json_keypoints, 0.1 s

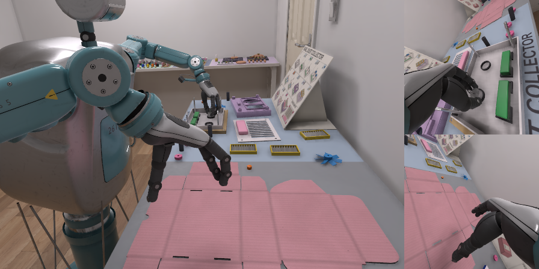R 429 -338 167, 0 0 -100, 87 50 0, 96, tips 15 -12 123, 21 106 124, 4 106 125. L 394 440 31, 0 -2 -100, -71 71 -2, 20, tips 15 -27 124, 24 -62 126, 6 -62 125. Base. Camera 513 -720 418, -13 91 -39, 99 11 -6
{"right": {"points": [429.6, -338.6, 286.7, 379.0, -367.1, 166.7, 479.6, -309.3, 166.7], "thumb": [15.0, -12.0, 123.1], "index": [21.2, 105.6, 124.3], "middle": [4.1, 106.3, 125.3]}, "left": {"points": [393.2, 441.9, 151.0, 379.5, 453.9, 30.8, 407.8, 425.6, 31.4], "thumb": [15.1, -27.2, 124.0], "index": [23.9, -62.2, 125.5], "middle": [6.1, -62.3, 125.1]}, "base": [0.0, 0.0, 0.000]}

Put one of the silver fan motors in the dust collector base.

{"right": {"points": [429.4, -338.7, 286.8, 378.9, -367.3, 166.8, 479.5, -309.5, 166.8]}, "left": {"points": [393.2, 441.9, 158.0, 384.7, 448.6, 37.9, 402.6, 430.8, 38.3], "thumb": [16.6, -44.2, 119.1], "index": [22.7, -51.7, 122.5], "middle": [6.4, -56.0, 122.0]}, "base": [-0.2, 0.0, 0.000]}
